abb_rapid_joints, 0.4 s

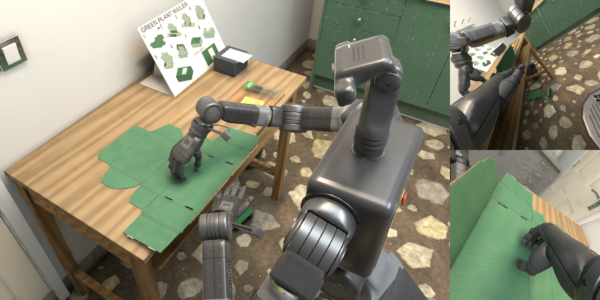R joints 60 18 -51 87 68 -76 -23, 508 1 862, 0 -1 -100, 28 96 -1, 37, tips 15 21 124, 21 72 125, 4 74 125, -13 74 121, -28 76 109. L joints 14 43 -29 138 61 -66 -16, 296 71 843, 8 -23 -97, -32 92 -24, 30, tips 56 -104 74, 26 -144 97, 4 -153 102, -17 -142 102, -37 -120 89. Torso joints 256. Base. Camera -45 657 1767, 39 -61 -69, -85 -53 0
T_ROB_R: MoveAbsJ [59.6,18.5,-51.3,86.7,67.5,-76.4,-23.2], vmax, fine, tool0;
T_ROB_R: g_MoveTo 36.8;
T_ROB_R: Set_thumb [14.7,21.2,123.7];
T_ROB_R: Set_index [20.7,72.0,125.1];
T_ROB_R: Set_middle [4.0,74.0,125.2];
T_ROB_R: Set_ring [-12.6,74.2,121.4];
T_ROB_R: Set_little [-27.6,75.9,109.2];
T_ROB_L: MoveAbsJ [14.1,42.5,-29.3,137.8,60.7,-65.6,-15.8], vmax, fine, tool0;
T_ROB_L: g_MoveTo 29.9;
T_ROB_L: Set_thumb [55.8,-103.7,73.9];
T_ROB_L: Set_index [26.3,-143.8,97.0];
T_ROB_L: Set_middle [4.2,-153.3,102.1];
T_ROB_L: Set_ring [-17.2,-141.8,101.5];
T_ROB_L: Set_little [-36.8,-119.9,89.3];
Set_torso [255.5];
Set_base [0.0,0.0,0.0];

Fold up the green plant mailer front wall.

T_ROB_R: MoveAbsJ [58.5,18.5,-52.0,86.2,66.8,-75.8,-23.6], vmax, fine, tool0;
T_ROB_R: g_MoveTo 44.5;
T_ROB_R: Set_thumb [15.7,18.2,124.8];
T_ROB_R: Set_index [21.6,82.6,125.9];
T_ROB_R: Set_middle [4.0,73.6,125.5];
T_ROB_R: Set_ring [-12.6,74.1,121.3];
T_ROB_R: Set_little [-27.6,76.3,109.1];
T_ROB_L: MoveAbsJ [29.9,37.7,-31.7,128.2,65.9,-74.7,-14.4], vmax, fine, tool0;
T_ROB_L: g_MoveTo 29.4;
T_ROB_L: Set_thumb [55.8,-103.7,73.8];
T_ROB_L: Set_index [26.7,-143.2,97.0];
T_ROB_L: Set_middle [4.1,-152.9,102.5];
T_ROB_L: Set_ring [-17.5,-144.7,97.6];
T_ROB_L: Set_little [-40.1,-122.9,85.6];
Set_base [0.1,0.0,0.0];
